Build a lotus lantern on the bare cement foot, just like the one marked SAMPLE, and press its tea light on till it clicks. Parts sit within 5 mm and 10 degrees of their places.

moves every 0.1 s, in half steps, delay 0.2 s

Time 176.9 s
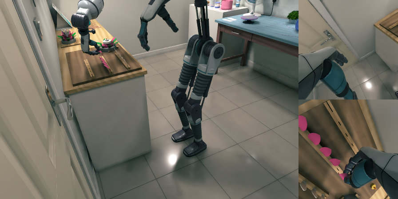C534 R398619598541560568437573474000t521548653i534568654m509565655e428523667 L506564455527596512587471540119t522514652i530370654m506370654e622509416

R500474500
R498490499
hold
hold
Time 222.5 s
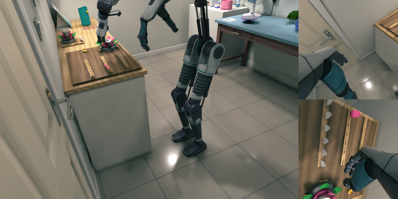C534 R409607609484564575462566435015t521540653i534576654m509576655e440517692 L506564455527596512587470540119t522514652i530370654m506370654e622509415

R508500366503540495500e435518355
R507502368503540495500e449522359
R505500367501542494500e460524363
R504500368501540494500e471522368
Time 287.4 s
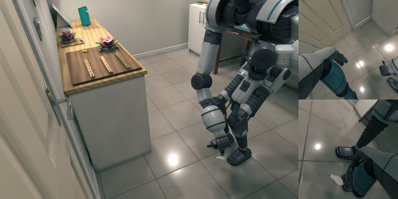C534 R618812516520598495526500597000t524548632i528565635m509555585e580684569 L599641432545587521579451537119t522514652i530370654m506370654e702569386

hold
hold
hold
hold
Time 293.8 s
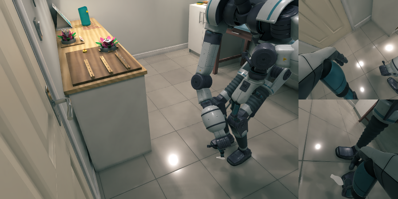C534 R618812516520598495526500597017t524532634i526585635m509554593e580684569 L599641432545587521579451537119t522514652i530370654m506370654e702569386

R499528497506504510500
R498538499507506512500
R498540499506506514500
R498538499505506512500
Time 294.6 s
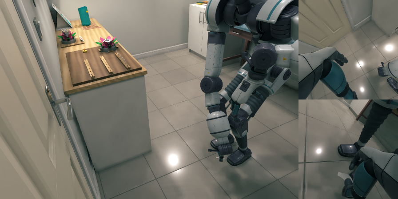C534 R617824515508600501532496595017t524532634i526585635m509554593e595683552 L599641432545587521579451537119t522514652i530370654m506370654e702569386

R501508498e506492478
R498510499e508492479
R500508500e508494484
Re506496487
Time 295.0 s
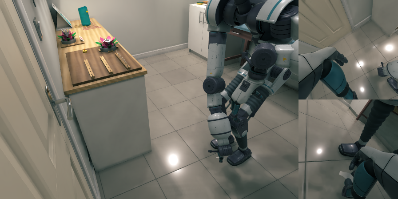C534 R617827516507600501532497595017t524532634i526585635m509554593e597681548 L599641432545587521579451537119t522514652i530370654m506370654e702569386

R500502500
hold
hold
hold
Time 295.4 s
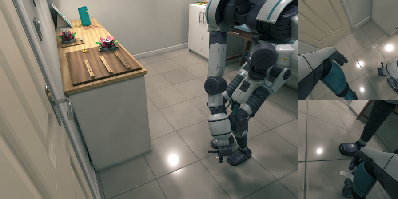C534 R617827515507600501532496595017t524532634i526585635m509554593e599680546 L599641432545587521579451537119t522514652i530370654m506370654e702569386

hold
hold
hold
hold
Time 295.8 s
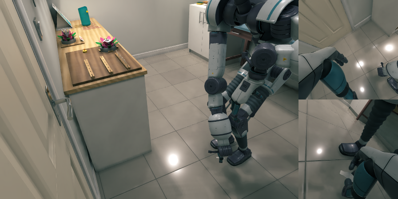C534 R617827515507600501532496595017t524532634i526585635m509554593e599680546 L599641432545587521579451537119t522514652i530370654m506370654e702569386

hold
hold
hold
hold
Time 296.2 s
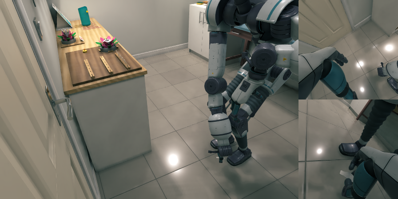C534 R617827515507600501532496595017t524532634i526585635m509554593e599680546 L599641432545587521579451537119t522514652i530370654m506370654e702569386

hold
hold
hold
hold
Rt500502500i500498500
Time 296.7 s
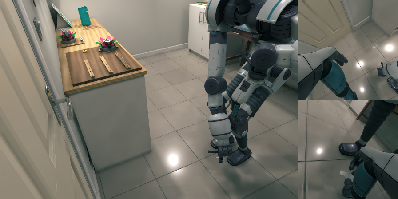C534 R617827515507600501532496595017t524532634i526585635m509554593e599680546 L599641432545587521579451537119t522514652i530370654m506370654e702569386

Rt500505500i500495500
hold
Ri500495500
Ri500495500
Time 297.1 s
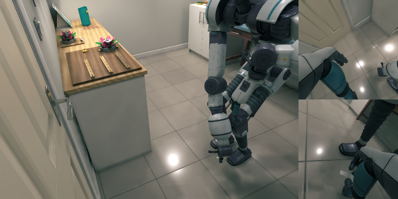C534 R617827515507600501532496595012t524535633i526582635m509554593e599680546 L599641432545587521579451537119t522514652i530370654m506370654e702569386

Rt500501500i500495500
Rt500502500i501495500
Rt500498500i500499500
Rt500500499i500498499m500500499
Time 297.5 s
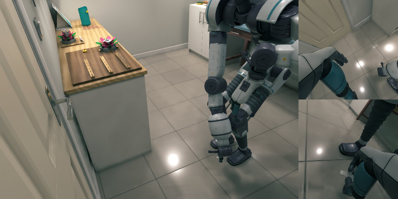C534 R617827515507600501532496595008t524537634i526576636m509554593e598680546 L599641432545587521579451537119t522514652i530370654m506370654e702569386

Rt501502498i501497498m500499496
hold
Rt500503499i500497499m500500496
Rm500500496
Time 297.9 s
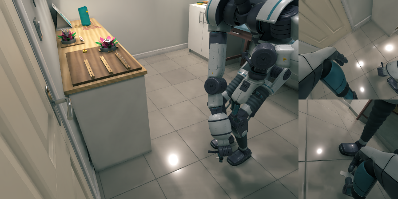C534 R617827515507600501532496595006t524538633i527574634m509554590e599680546 L599641432545587521579451537119t522514652i530370654m506370654e702569386

Rt500502500i500498500m500500496
Rt500502500i500498500m500500496
Rt500502500i500498500m500500496
Rt500503500i500498500m500501497
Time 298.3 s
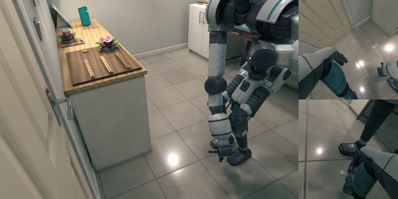C534 R617827515507600501532496595002t524540632i527572634m509554585e599680546 L599641432545587521579451537119t522514652i530370654m506370654e702569386

R500496500i500498500m500501498
R500492500
R499490502t500502500i500498500m500501499e482508527
R499488502t500502500e486510529
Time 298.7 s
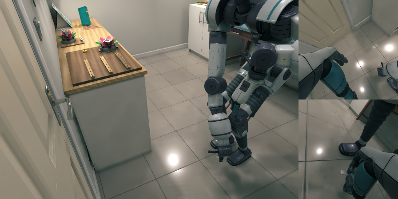C534 R617827515507600501532496595000t524543632i527569634m509555582e597681548 L599641432545587521579451537119t522514652i530370654m506370654e702569386

R500486500t500502501i500499502m499499512e487508527
R498488499t500504501i500497502e489506523
R501490498t500504501i500497501e492506521
R502494501t500505500e496504513
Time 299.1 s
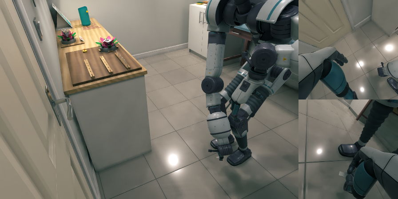C534 R617824515508600501532496595000t524545633i527568635m508554588e594683553 L599641432545587521579451537119t522514652i530370654m506370654e702569386

Rt500505500
R500500500t500501499i500497499m500501499
R500500500t500501498m500500497
Rm501500496
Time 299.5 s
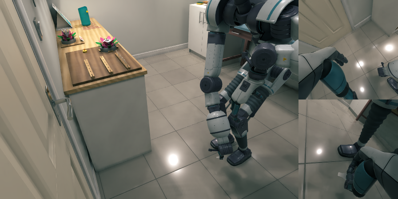C534 R617823515507600501532496595000t524549634i528566636m508554593e593683555 L599641432545587521579451537119t522514652i530370654m506370654e702569386

Rt500502499m501500496
Rm500500497
Ri500498499m500500497
hold
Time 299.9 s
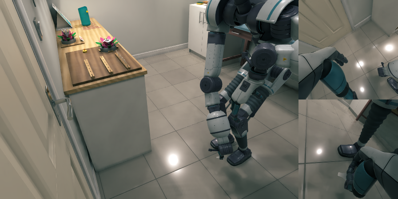C534 R617823516507600501532496595000t524548633i528565636m509554588e593683555 L599641432545587521579451537119t522514652i530370654m506370654e702569386

hold
hold
hold
hold
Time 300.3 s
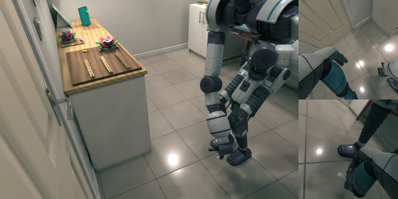C534 R617823515507600501532496595000t524548633i528565636m509554586e593683555 L599641432545587521579451537119t522514652i530370654m506370654e702569386

hold
Ri500499498
hold
Rt500501499i500499499
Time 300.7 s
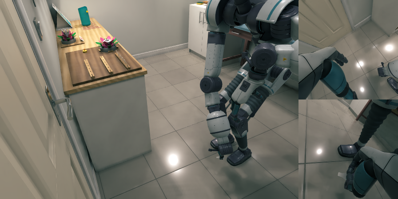C534 R617823515507600501532496595000t524548633i528565636m509554586e593683555 L599641432545587521579451537119t522514652i530370654m506370654e702569386

hold
hold
hold
hold
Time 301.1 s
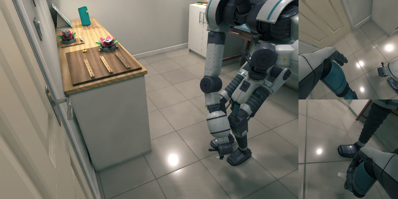C534 R617823515507600501532496595000t524548633i528565635m509554586e593683555 L599641432545587521579451537119t522514652i530370654m506370654e702569386

hold
hold
hold
Rt500502500i500498499
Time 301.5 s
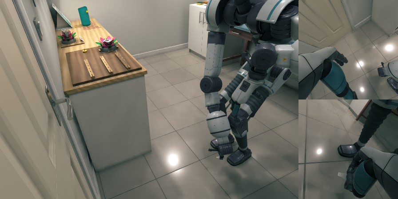C534 R617823515507600501532496595000t524548633i528565635m509554586e593683555 L599641432545587521579451537119t522514652i530370654m506370654e702569386

hold
hold
hold
hold
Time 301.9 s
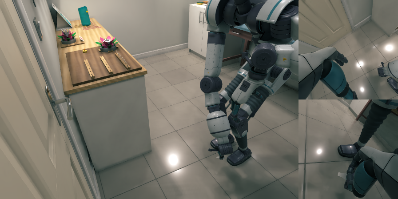C534 R617823515507600501532496595000t524549633i528565635m509554586e593683555 L599641432545587521579451537119t522514652i530370654m506370654e702569386

Rt500500499i500500499
Rt500494501i499507500m500500503
Rt500488500i498515500m500500506
Rt500486502i498516501m499500506
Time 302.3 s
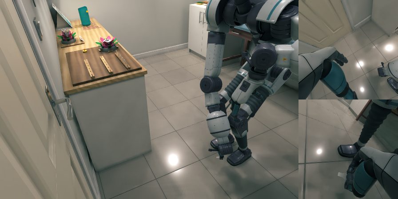C534 R617823515507600501532496595000t524547633i528567635m509554587e593683555 L599641432545587521579451537119t522514652i530370654m506370654e702569386

Rt500491501i499510500m500500503
Rt500496500m500500502
hold
hold
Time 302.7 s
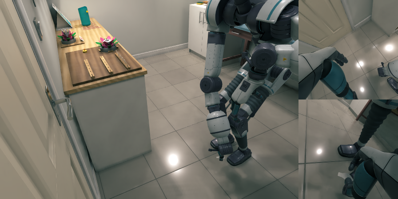C534 R617823515507600501532496595013t524534634i526582635m509554592e593683555 L599641432545587521579451537119t522514652i530370654m506370654e702569386

hold
hold
hold
Re486494488
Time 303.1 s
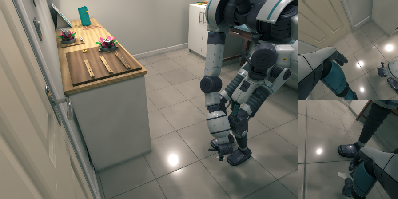C534 R617823515507600501532496595014t524534633i526582635m509554593e593683555 L599641432545587521579451537119t522514652i530370654m506370654e702569386

Re476490481
Re475488479
Re479490479
Re482488478
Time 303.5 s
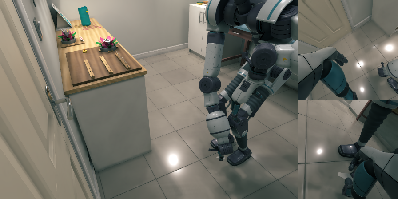C534 R617823515507600501532497595014t524534633i526582635m509554593e590682552 L599641432545587521579451537119t522514652i530370654m506370654e702569386

Re482488478
Re485488477
Re485488475
Re488486474
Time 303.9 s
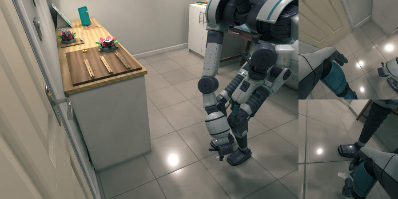C534 R617823516507600501532497595014t524534633i526582635m509554593e586679548 L599641432545587521579451537119t522514652i530370654m506370654e702569386

R500500500e491486473
R502502501501496498500e503492479
R504504500501490498500
R507510504501486498500
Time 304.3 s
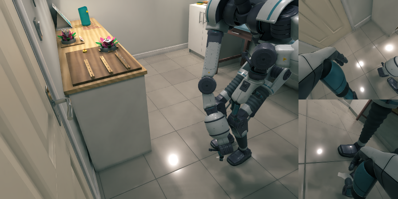C534 R617823515507600501531497595014t524534633i526582635m509554593e584677543 L599641432545587521579451537119t522514652i530370654m506370654e702569386

R508514502501484498500
R504512500500488500500
R504510502
R499508502
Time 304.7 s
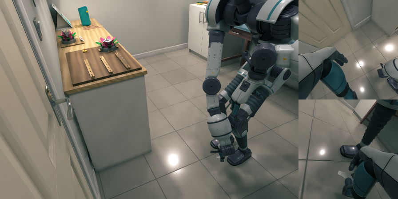C534 R618825516508600502521496598014t524534633i526582635m509554593e592677541 L599641432545587521579451537119t522514652i530370654m506370654e702569386

R503508499
R500506500
R500504500
hold
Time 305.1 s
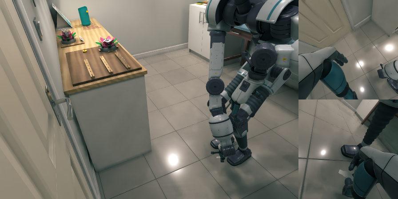C534 R618827516508600502521496598014t524534633i526582635m509554593e597678540 L599641432545587521579451537119t522514652i530370654m506370654e702569386

hold
hold
hold
hold
